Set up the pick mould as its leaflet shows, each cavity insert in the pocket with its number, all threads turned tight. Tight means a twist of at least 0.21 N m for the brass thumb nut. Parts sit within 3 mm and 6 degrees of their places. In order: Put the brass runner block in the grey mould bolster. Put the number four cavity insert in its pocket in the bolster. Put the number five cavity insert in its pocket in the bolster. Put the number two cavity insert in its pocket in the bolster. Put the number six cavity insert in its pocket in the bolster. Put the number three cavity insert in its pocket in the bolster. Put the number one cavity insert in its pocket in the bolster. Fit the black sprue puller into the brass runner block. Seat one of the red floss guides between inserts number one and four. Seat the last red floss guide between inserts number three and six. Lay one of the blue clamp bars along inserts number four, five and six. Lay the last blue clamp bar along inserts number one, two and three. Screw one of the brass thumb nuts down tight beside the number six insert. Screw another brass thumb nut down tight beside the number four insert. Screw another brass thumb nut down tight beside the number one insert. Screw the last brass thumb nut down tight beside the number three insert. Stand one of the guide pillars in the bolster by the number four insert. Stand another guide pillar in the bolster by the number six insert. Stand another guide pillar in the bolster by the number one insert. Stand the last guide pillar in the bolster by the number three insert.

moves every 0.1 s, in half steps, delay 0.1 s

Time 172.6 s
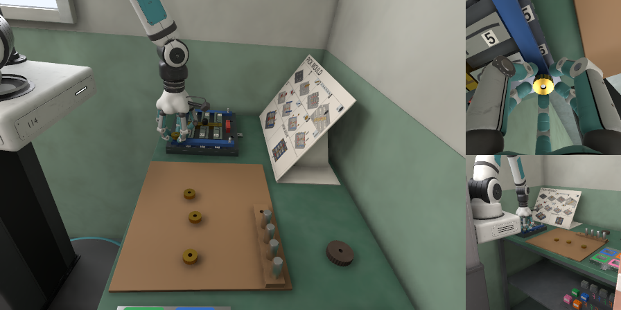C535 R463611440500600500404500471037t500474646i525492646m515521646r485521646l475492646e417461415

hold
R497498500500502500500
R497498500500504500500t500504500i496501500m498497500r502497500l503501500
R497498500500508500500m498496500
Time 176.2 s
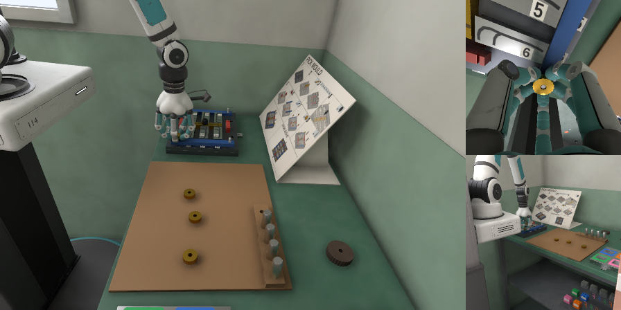C535 R463612440500600500440500420023t500481645i518494645m511516645r488516645l481494645e417462415

R499496498500548500500
Rt500515491i479511486m487480485l520510487
R499496498500504500500t500510494i486509491m491485490r509485491l513508492
hold
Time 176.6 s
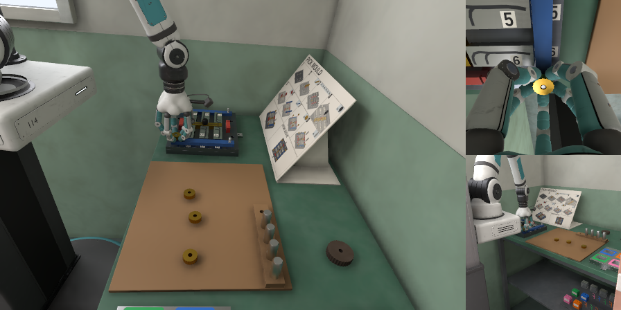C535 R463612440500600500420500440024t500481645i518494645m511516645r488516645l481494645e417462415

Rt500509495i487507492m492486492r508486492l512507493
Rt500504498i494504497m496494497r504493497l506503497
R498496497500498500500t500501500i500499500m499500500r500499500l501500500
R498496497500494500500t500499500m500500499r500500499l500499500
R497498500500488500500i500500499m500500499r500500499l500500499
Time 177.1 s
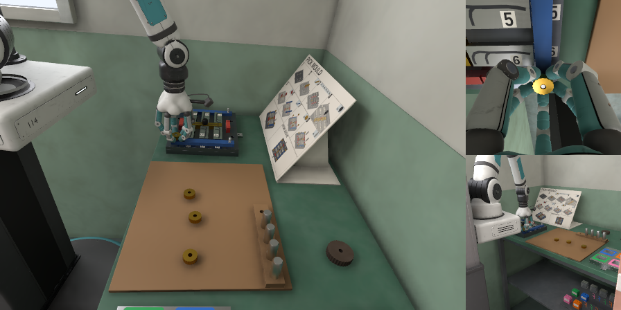C535 R463612440500600500420500440026t500480646i519493646m512517646r487517646l480493646e417462415

R497498500500470497500t500500499i501500499m501500499r500500499l500501499
R499498498500450497500t500499500i502500500m501501500r499501500l498501500
R498498497500428500500t500498500m502501500r499502500l498500500
R498498497498408501500i501500500
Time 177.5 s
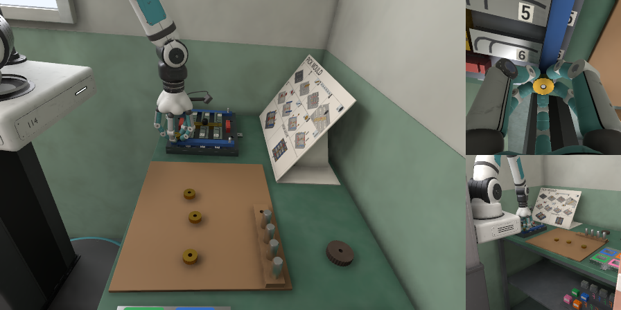C535 R463612440501600500441500420029t500478645i521493645m513519646r486518646l478493645e416461415

R497498500500398500500m501500500
R497498500500394500500r501500500l501500500
R498498497500394500500t500499500i502499500m500501500r500501500l499500500
R499498498500396500500t500498501i503499501m501502501l498500501
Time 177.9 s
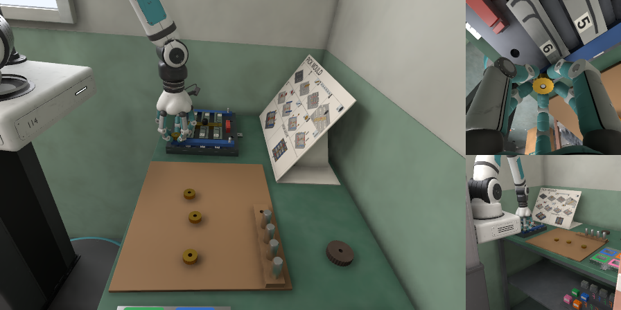C535 R463612440500600500513500401032t500477645i521493645m514519646r486520646l478492645e417461415

R499498498500396500500t500497501r499501501
R499498498500394500500r499501501
R498498497500394500500i501500501l499499501
R498498497500396500500
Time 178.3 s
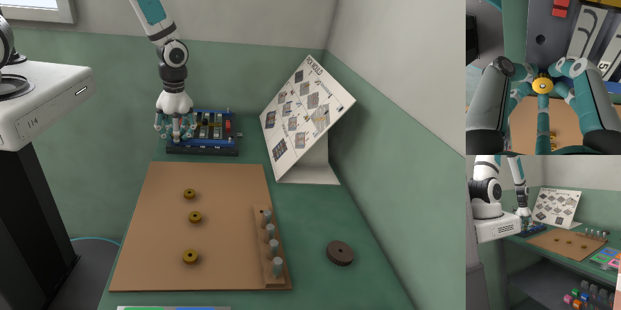C535 R463612440500600500580500439036t500474646i524492646m515521647r485521646l476492646e417461415

R497498500500396500500
R497498500500394500500l499500500
R499498498500394500500
R499498498500396500500
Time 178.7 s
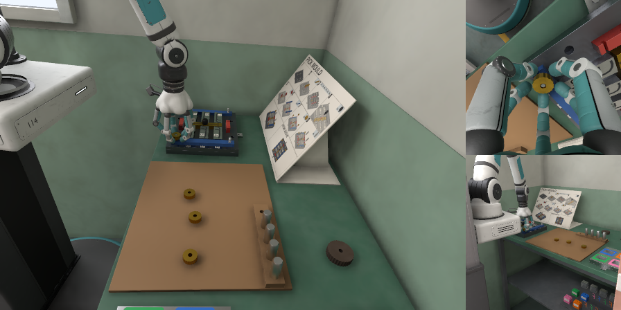C535 R463612440500600500599500514036t500474646i525492647m515521647r485521647l475492647e416461415

R499500498500396500500
R497500500500394500500
R499498498500394500500
R499496498500396500500
